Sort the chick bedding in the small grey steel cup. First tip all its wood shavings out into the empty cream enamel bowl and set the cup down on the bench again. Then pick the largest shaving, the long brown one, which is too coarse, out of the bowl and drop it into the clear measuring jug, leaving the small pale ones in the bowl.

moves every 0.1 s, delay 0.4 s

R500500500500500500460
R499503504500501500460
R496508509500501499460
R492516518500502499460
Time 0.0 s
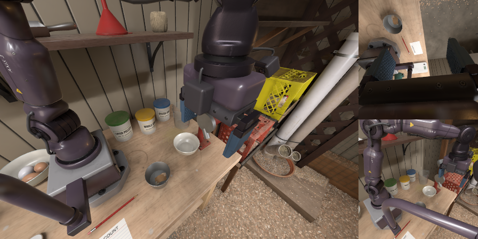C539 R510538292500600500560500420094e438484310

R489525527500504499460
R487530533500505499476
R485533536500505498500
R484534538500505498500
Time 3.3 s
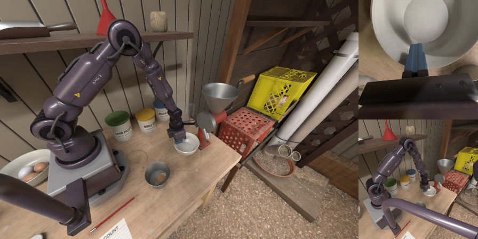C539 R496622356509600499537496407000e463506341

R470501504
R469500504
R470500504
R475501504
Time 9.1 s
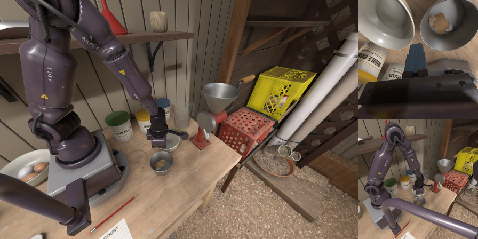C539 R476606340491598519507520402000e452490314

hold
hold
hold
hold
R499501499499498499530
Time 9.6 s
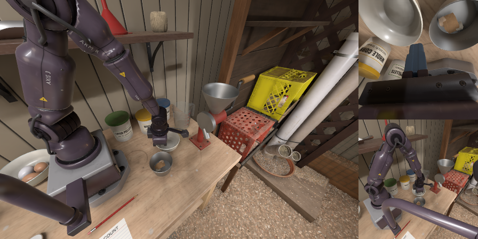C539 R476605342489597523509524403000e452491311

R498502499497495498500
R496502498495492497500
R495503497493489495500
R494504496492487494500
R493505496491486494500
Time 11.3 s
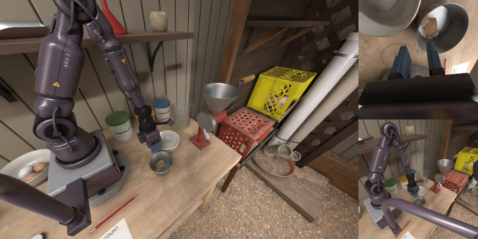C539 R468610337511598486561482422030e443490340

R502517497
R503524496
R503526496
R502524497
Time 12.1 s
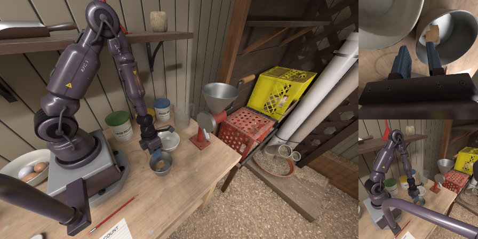C539 R469621335512598485562481423030e449499351

R500500500500500500470
hold
hold
hold
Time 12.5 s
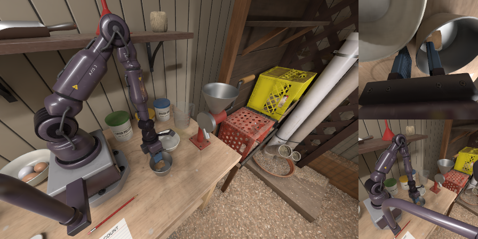C539 R470625335512598485561481423030e453504355

hold
hold
R500492500501500501500
R499482501502500502500
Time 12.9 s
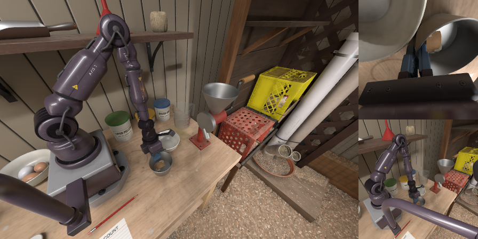C539 R470625335512598485561481423007e453504355

R499469501503500503500
R499461502505500504500
R501462506507501505500
R501467510509501507500e485481450
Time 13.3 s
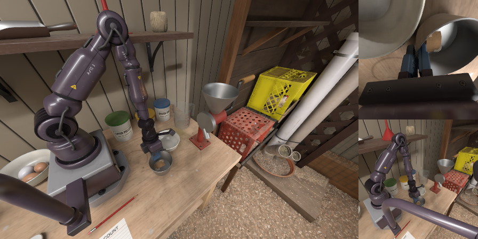C539 R470623335511598486562483423007e452503353

R501475516511501509500e489490465
R501483522514501510500e499497475
R502488525515502510500e507503478
R503489526515502510500
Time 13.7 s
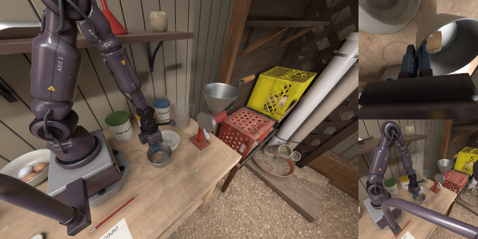C539 R470607337504600495562493422007e447489330

R503489526515502510500
R502489525515503510500
R502489525515503511500
R502488525515502511500e513509490
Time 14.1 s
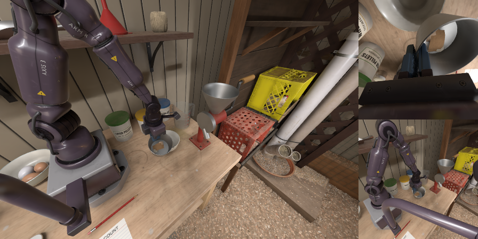C539 R470600346490598515559518421007e445487317

R502488525515502510500e512509495
R503488525515502510500e513509496
R503489522515502511500e514511495
R502491518515502511500e515512495
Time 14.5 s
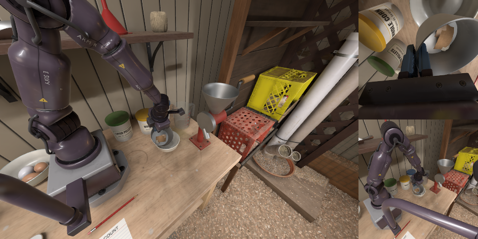C539 R471595357475590537551545426007e450490309

R502494514515502510500e516514494
R503497509515501510500e517516493
R502500503515501510500e518519492
R502503499515501509500e518521491
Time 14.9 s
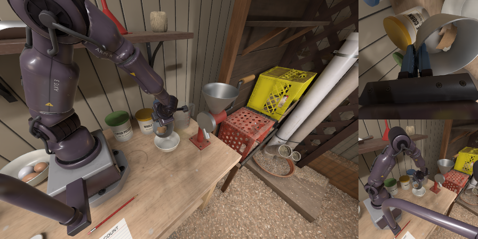C539 R472590367464574557540567438007e456494307

R502505497515500509500e519523493
R502505497515500510500e519524495
R502504496515500510500e518525496
R503503494516500509500e516525496
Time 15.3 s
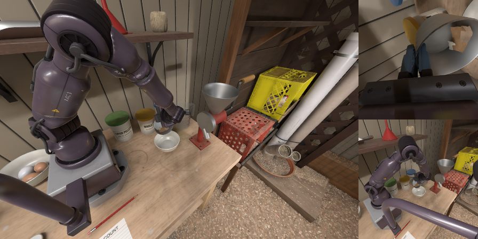C539 R473589371455553572528585455007e463501304

R505503492515500509500e515526494
R506502490515500510500e514527493
R507500488515500510500e512527495
R508500487515500510500e511526498
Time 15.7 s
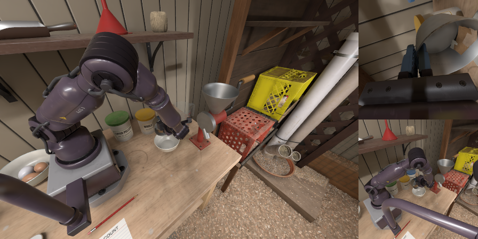C539 R475591369449528582514596476007e471511302

R508500488515500509500e510525501
R507500488515500509500e509525500
R506500490512500507500
R505500493508500505500
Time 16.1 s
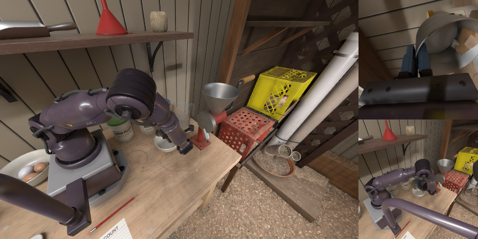C539 R477591364447501585500600499007e477523299

R503500496505500503500
R501500498502500502500
hold
hold
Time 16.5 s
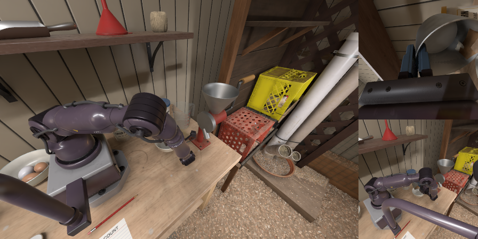C539 R480591359448478583489597519007e481533299

hold
hold
hold
R499498501498500498500
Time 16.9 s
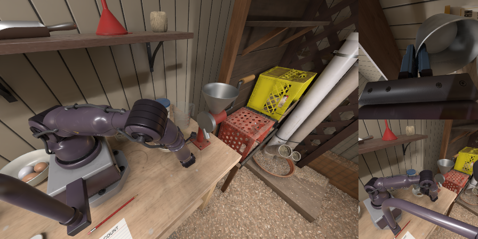C539 R481591359449474582486597522007e481536298

R498497502495500496500
R497496502491500494500
R497495502488500493500
R496493503486500491500
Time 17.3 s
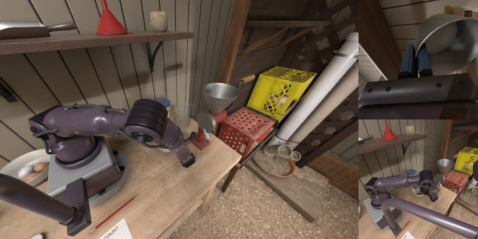C539 R481591359449475582486597521007e481536298

R496493503485500490500
R496493503484500490500
R496493502484500491500
R496494501484500491500
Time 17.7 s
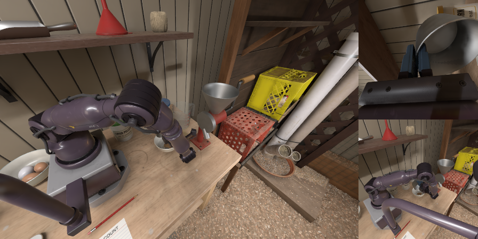C539 R480589360448492585496600507007e479527299

R496495500485500491500
R496498496484501491500
R497501492484503492500
R498505488484505493500
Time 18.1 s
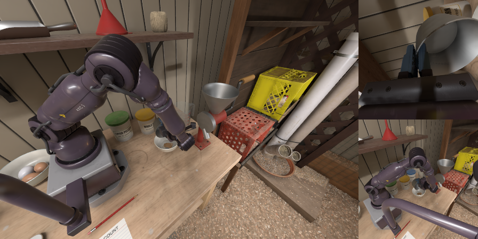C539 R478586361449520583510598482007e472512304

R498509485484505494500
R498511484483506494500
R498511483483506494500
R498510482484506494500
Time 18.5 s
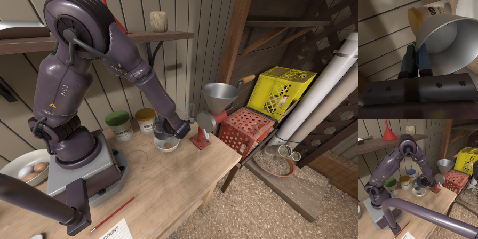C539 R476586358455546577521589459007e463500309

R498511481484506495500
R498511481484507495500
R499510481484507494500
R499510481483506494500
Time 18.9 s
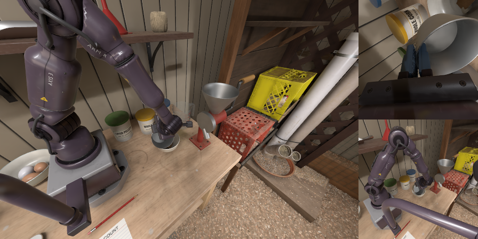C539 R475591351467568566524573436007e455493311

R498510481483506494500
R498510481484506494500
R498510481484506494500
R498511481483506495500
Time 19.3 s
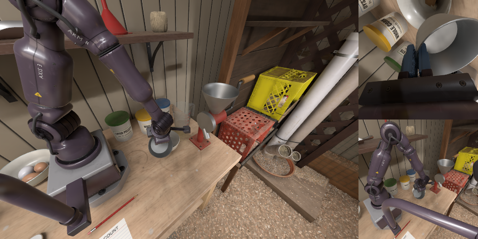C539 R475595343480584550522554418007e449489314

R499513482483506495500
R499518483483505495500
R499524485482503495500
R500530488482502497500
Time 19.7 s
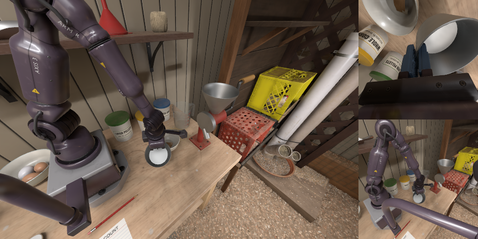C539 R474600334491595529518530406007e445486317

R500534490483501498500
R501531492485500498500
R501525494488500498500
R500519497493500499500
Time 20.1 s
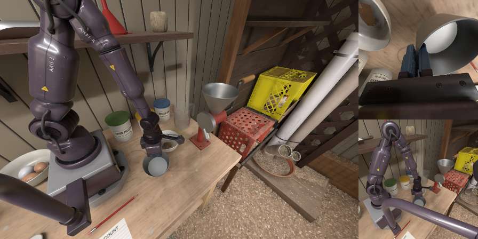C539 R473609327499600503513503401007e447489325

R500515499497500499500
R500508500
hold
hold
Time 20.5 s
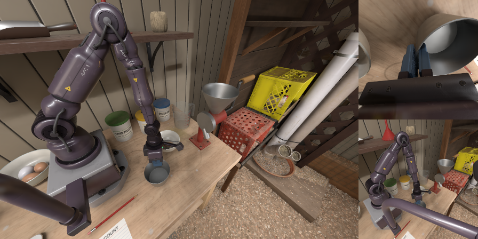C539 R474622324502598483512483402007e457500343

R499500500
hold
R500500500500500500529
hold
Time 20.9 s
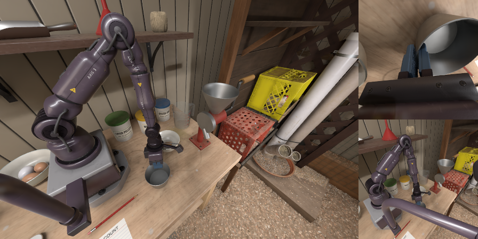C539 R474625324503598481512481402007e459504345

hold
hold
hold
R500496501
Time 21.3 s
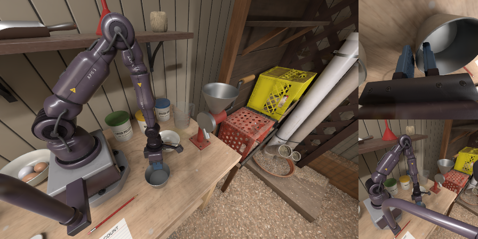C539 R474625324503598481512481402030e460504345

R500489502500500500464
R499480504
R499471505
R499465506
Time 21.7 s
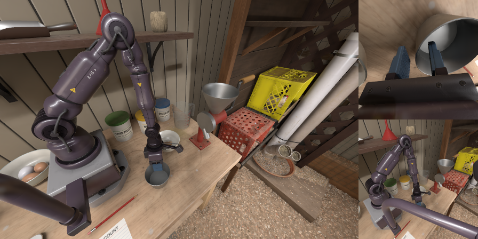C539 R474625324503598481512481402036e460504345

R499464507
R499470506
R500478504
R500487502
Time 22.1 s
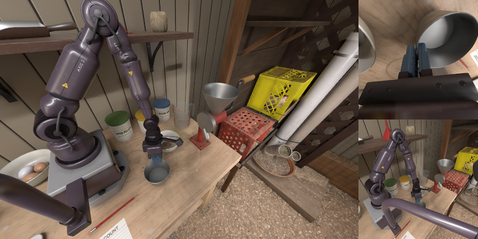C539 R473614326503598482512481402006e451497346

hold
hold
hold
hold
